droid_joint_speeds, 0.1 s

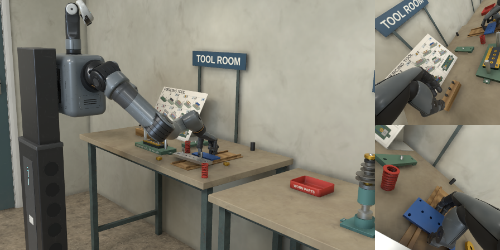R joints 23 47 -43 98 20 -56 52, 613 -224 825, 3 0 -100, 100 1 3, 53, tips 16 11 124, 27 81 125, 6 81 124, -13 41 61. L joints 14 56 4 106 69 -79 -10, 570 390 1013, -1 0 -100, -89 46 0, 18, tips 17 -30 123, 25 -64 124, 6 -64 125, -13 -40 67. Torso joints 686. Base. Camera -763 -1735 1393, 63 75 -20, 77 -64 1

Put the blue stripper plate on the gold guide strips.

[0.00, 0.00, 0.00, 0.00, 0.00, 0.00, 0.00, 0.60, 0.000, 0.000, 0.000, 0.000, 0.000, 0.000, 0.000, 0.000, 0.000, 0.000, 0.010, -0.019, 0.00, 0.00, 0.00, 0.00, 0.00, 0.00, 0.00, 0.82, 0.000, 0.000, 0.000, 0.000, 0.000, 0.000, 0.000, 0.000, 0.000, 0.000, 0.000, 0.000, 0.000, 0.000, 0.000, 0.00]
